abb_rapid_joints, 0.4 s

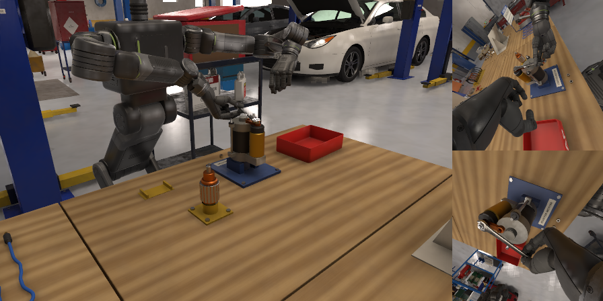R joints 93 27 -106 122 -136 45 55, 415 89 1002, 50 86 -13, -3 -14 -99, 0, tips 15 40 124, 23 54 126, 7 52 125, -10 40 60, -21 40 55. L joints 76 59 -64 96 109 -76 -44, 460 242 1032, 0 0 -100, -20 98 0, 14, tips 17 -27 107, 17 -67 108, 7 -43 74, -10 -40 66, -22 -39 59. Torso joints 321. Base. Camera 1147 -740 1312, -64 66 -39, 72 69 -2
T_ROB_R: MoveAbsJ [92.8,26.5,-105.6,122.1,-135.8,45.1,55.1], vmax, fine, tool0;
T_ROB_R: g_MoveTo 0.0;
T_ROB_R: Set_thumb [15.5,40.2,123.8];
T_ROB_R: Set_index [22.9,53.7,126.3];
T_ROB_R: Set_middle [7.1,52.1,125.3];
T_ROB_R: Set_ring [-9.6,40.3,60.5];
T_ROB_R: Set_little [-21.0,39.6,54.9];
T_ROB_L: MoveAbsJ [75.8,59.1,-63.9,95.7,108.8,-76.3,-44.4], vmax, fine, tool0;
T_ROB_L: g_MoveTo 13.6;
T_ROB_L: Set_thumb [17.4,-26.7,106.7];
T_ROB_L: Set_index [17.1,-67.3,108.0];
T_ROB_L: Set_middle [6.6,-43.3,74.3];
T_ROB_L: Set_ring [-9.6,-40.3,65.6];
T_ROB_L: Set_little [-21.5,-39.5,59.1];
Set_torso [320.5];
Set_base [0.0,0.0,0.0];

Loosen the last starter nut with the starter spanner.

T_ROB_R: MoveAbsJ [93.1,26.6,-105.5,122.3,-135.7,45.2,55.0], vmax, fine, tool0;
T_ROB_R: Set_thumb [19.4,70.8,107.7];
T_ROB_R: Set_index [19.3,34.5,117.9];
T_ROB_R: Set_middle [4.4,36.1,116.2];
T_ROB_R: Set_ring [-10.6,42.0,55.7];
T_ROB_R: Set_little [-21.4,41.4,50.8];
T_ROB_L: g_MoveTo 13.7;
T_ROB_L: Set_thumb [17.8,-26.5,107.0];
T_ROB_L: Set_index [17.1,-66.9,107.9];
T_ROB_L: Set_middle [6.6,-43.5,74.0];
T_ROB_L: Set_ring [-9.6,-40.2,65.3];
T_ROB_L: Set_little [-21.4,-39.6,58.3];
Set_base [-0.1,0.1,0.0];
